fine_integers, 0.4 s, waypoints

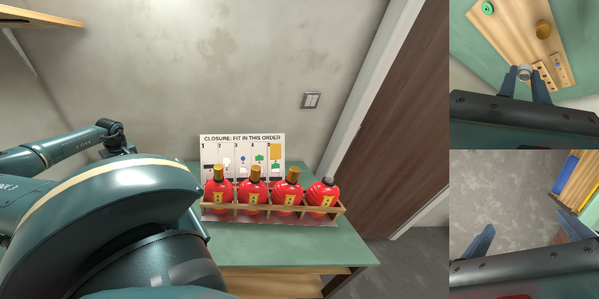R 377 -298 344, 0 0 -100, 0 100 0, 110. L 6 722 183, -6 24 -97, -97 -24 0, 25. Base. Head 56 32. Camera 79 74 595, 47 70 -54, 83 -56 0
37699,-29849,34396,24,31405,-35,11000,551,72156,18255,-23392,18401,2973,2539,0,0,0,9767,5662

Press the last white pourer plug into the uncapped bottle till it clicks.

37710,-29846,34298,29,31408,-10,11000,7563,66195,22816,-23357,18499,2926,2122,-48,31,1,9760,5665
